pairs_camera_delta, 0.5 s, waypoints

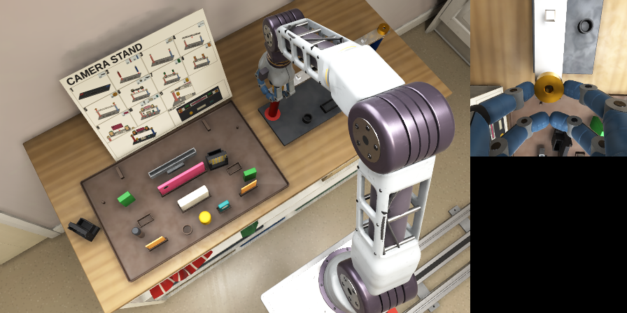R 103 -184 1043, -1 34 94, 58 77 -27, 29, tips 18 -22 146, 18 23 147, -18 8 142, -18 -7 142. Camera 1097, 0 -34 -94

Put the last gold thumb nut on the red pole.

position x=+11 y=+5 z=-4 rotation rx=+0.7 ry=-13.9 rz=-38.6 grip=+14 thumb thumb_x=+0 thumb_y=-8 thumb_z=+0 index index_x=+0 index_y=+7 index_z=+0 middle middle_x=+0 middle_y=+14 middle_z=+2 ring ring_x=+0 ring_y=-14 ring_z=+2
